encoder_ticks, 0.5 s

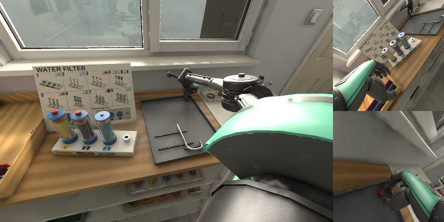R joints 68 62 -80 46 47 -56 79, 509 -709 47, 2 -10 -100, 22 -97 10, 25, tips 15 27 124, 24 67 125, 6 67 125, -10 40 66, -21 39 60. L joints -51 124 58 106 118 -47 -16, 496 154 261, -1 0 -100, -58 81 0, 50, tips 15 -14 124, 21 -79 125, 4 -79 125, -12 -80 122, -27 -82 109. Torso joints 294. Base. Head -45 37. Camera 94 -63 540, 52 -57 -64, -71 -70 5
2826,2759,1139,2566,2578,1408,2950,25,15,27,124,24,67,125,6,67,125,-10,40,66,-21,39,60,1471,3456,2703,3249,3386,1510,1866,50,15,-14,124,21,-79,125,4,-79,125,-12,-80,122,-27,-82,109,294,0,0,2048,1531,2467

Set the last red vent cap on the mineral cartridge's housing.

2814,2732,1138,2526,2574,1428,2952,26,15,27,124,24,67,125,6,67,125,-10,40,66,-21,39,60,1470,3457,2703,3247,3387,1510,1865,50,15,-14,124,21,-79,125,4,-80,125,-12,-80,122,-27,-82,109,294,0,0,2048,1531,2467
